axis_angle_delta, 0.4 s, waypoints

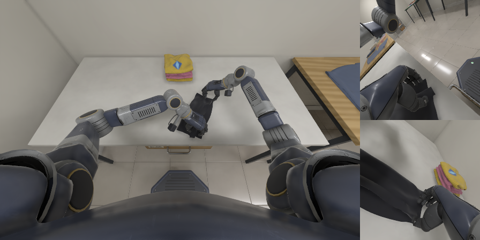R 585 -182 841, 0 -1 -100, 48 87 0, 37, tips 15 21 124, 21 72 125, 4 75 125, -12 77 122, -27 78 109. L 357 -78 840, 0 0 -100, 28 96 -1, 38, tips 15 -21 124, 21 -74 126, 4 -75 125, -13 -76 122, -27 -78 109. Base. Head 0 60. Camera 101 -1 1414, 50 0 -87, 0 -100 0

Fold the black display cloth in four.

right position: -0.9 0.1 -1.0; rotation: 0.08 -0.19 0.98 0.7; gripper: 4.2; thumb: 0.0 -0.3 0.0; index: 0.0 0.3 0.0; middle: 0.0 0.0 0.0; ring: 0.0 0.1 0.0; little: 0.0 0.0 0.0
left position: 0.3 0.6 -0.9; rotation: 0.01 0.01 -1.00 4.5; gripper: 4.3; thumb: 0.0 0.3 0.1; index: 0.0 -0.1 0.0; middle: 0.0 0.0 0.0; ring: 0.0 0.0 0.0; little: 0.0 -0.1 0.0
head: 0.1 -0.1
